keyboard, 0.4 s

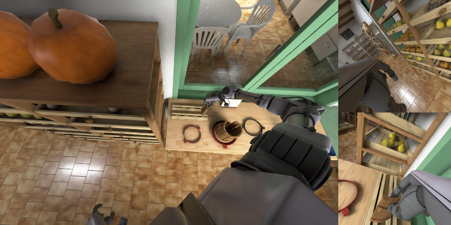R 292 807 378, -3 98 -19, -93 4 36, 0, tips 14 37 124, 21 56 125, 5 45 62, -12 43 56, -28 40 51. L -308 692 -236, -16 99 7, 90 17 -39, 34, tips 15 -12 124, 23 -80 125, 5 -43 74, -11 -40 66, -27 -38 60. Base. Head -41 68. Camera 1011, 0 93 37, 100 0 0

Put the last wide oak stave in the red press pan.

R> d71 f1 s26 q31
